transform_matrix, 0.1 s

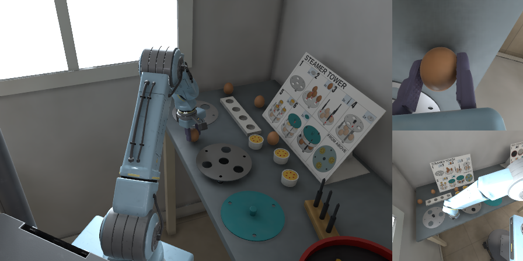R 597 100 29, -5 -14 -99, -96 29 0, 40. Base. Camera -368 -338 862, 73 31 -60, 41 -91 2
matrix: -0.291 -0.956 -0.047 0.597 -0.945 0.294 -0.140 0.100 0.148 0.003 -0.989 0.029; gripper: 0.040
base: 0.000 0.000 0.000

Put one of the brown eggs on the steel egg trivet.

matrix: -0.286 -0.957 -0.046 0.597 -0.947 0.290 -0.141 0.100 0.148 0.003 -0.989 0.038; gripper: 0.036
